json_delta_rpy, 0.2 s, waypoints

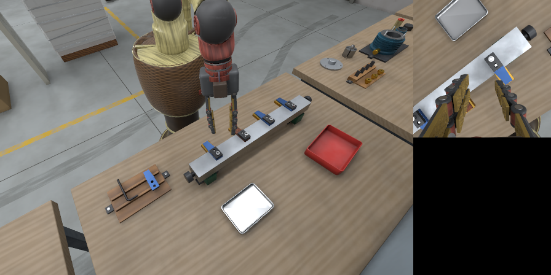R 528 -322 1059, 16 -8 -98, -80 -60 -8, 44. Base. Camera 720 -649 1501, -37 48 -80, 81 59 -3

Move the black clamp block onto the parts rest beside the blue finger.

{"arm": {"position": {"x": 42.0, "y": 61.3, "z": -20.0}, "rotation": {"roll": 3.7, "pitch": 8.6, "yaw": 31.7}}, "base": {"forward": 0.6, "left": 0.6, "turn_left": 0.0}}
